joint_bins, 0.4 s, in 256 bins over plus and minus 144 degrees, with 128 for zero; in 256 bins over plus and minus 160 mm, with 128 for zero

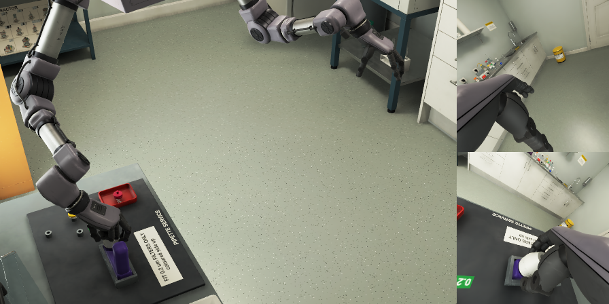R joints 2 39 79 73 -66 -67, 419 -459 852, -1 -1 -100, 63 78 -1, 47, tips 15 16 124, 23 77 125, 5 77 125, -11 40 66, -27 38 59. L joints 19 20 99 3 -78 33, 576 429 1061, 13 -4 -99, -86 -50 -9, 96, tips 15 12 123, 26 -105 124, 5 -106 125, -16 -106 122, -40 -102 103. Torso joints 585. Base. Camera 1515 -968 1990, -61 52 -60, 66 75 -2

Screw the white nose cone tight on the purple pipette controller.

148 120 104 114 100 85 123 128 128 128 128 128 128 128 128 128 128 128 128 128 128 128 128 128 128 128 128 128 255 128 128 128 128 128 128 128 128 128 128 128 128 128 128 128 128 128 128 128
